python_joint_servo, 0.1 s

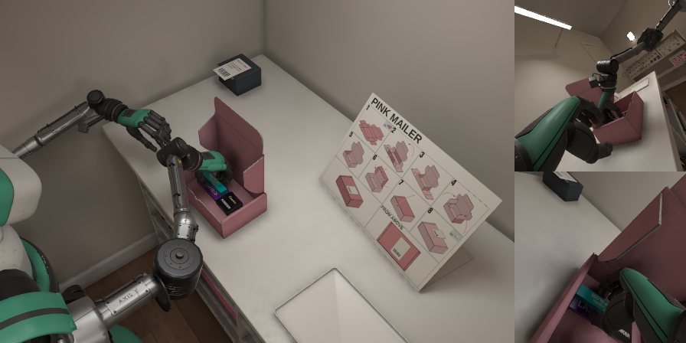R joints 87 -2 -84 66 39 -75 69, 607 127 835, 1 0 -100, 100 4 1, 32, tips 15 24 124, 21 71 126, 4 70 125, -12 71 122, -27 73 109. L joints 20 51 2 92 126 -68 -73, 523 276 907, 29 -63 -72, -31 65 -69, 41, tips 15 -19 125, 21 -75 126, 4 -75 125, -12 -76 122, -28 -78 109. Torso joints 190. Base. Camera 227 -647 1820, 38 55 -75, 81 -59 -2
right.servo_j([1.515, -0.028, -1.458, 1.160, 0.689, -1.317, 1.206])
right.gripper.move(0.032)
right.move_thumb(0.015, 0.024, 0.124)
right.move_index(0.021, 0.071, 0.126)
right.move_middle(0.004, 0.070, 0.125)
right.move_ring(-0.012, 0.071, 0.122)
right.move_little(-0.027, 0.073, 0.109)
left.servo_j([0.347, 0.889, 0.042, 1.602, 2.198, -1.184, -1.273])
left.gripper.move(0.041)
left.move_thumb(0.015, -0.019, 0.125)
left.move_index(0.021, -0.075, 0.126)
left.move_middle(0.004, -0.075, 0.125)
left.move_ring(-0.012, -0.076, 0.122)
left.move_little(-0.028, -0.078, 0.109)
torso.move(0.190)
base.move(0.000, 0.000, 0.000)

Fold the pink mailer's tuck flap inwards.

right.servo_j([1.526, -0.019, -1.446, 1.180, 0.697, -1.336, 1.202])
left.gripper.move(0.042)
left.move_index(0.021, -0.075, 0.125)
left.move_ring(-0.012, -0.075, 0.122)
